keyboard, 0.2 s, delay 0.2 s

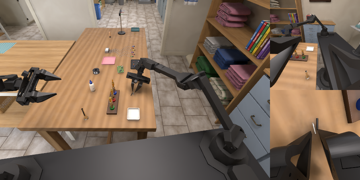R -4 628 626, -28 93 -25, -96 -25 12, 15. L -304 356 375, 99 13 6, 3 24 -97, 66. Camera 649, 0 71 71, 100 0 0

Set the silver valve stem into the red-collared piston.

R> a1 f3 s1 x3
